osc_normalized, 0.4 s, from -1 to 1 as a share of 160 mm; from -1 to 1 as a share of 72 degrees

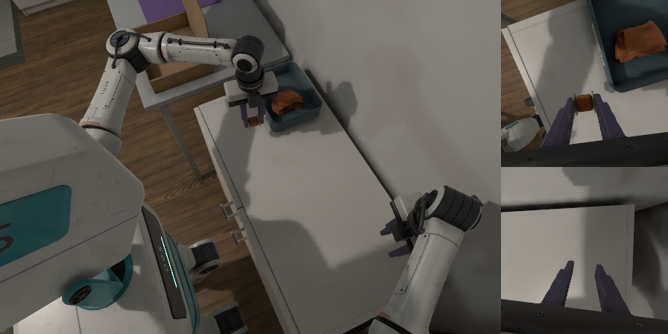R 611 -136 117, 0 0 -100, -20 -98 0, 40. L 460 328 98, 0 0 -100, 99 -17 0, 36. Base. Camera 280 -148 855, 13 41 -90, 91 -40 -5

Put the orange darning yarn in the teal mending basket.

[0.000, 0.000, 0.000, 0.000, 0.000, 0.000, 0.37, 0.393, 0.427, 0.062, 0.001, -0.008, 0.000, 0.49, 0.000, 0.000, 0.000]
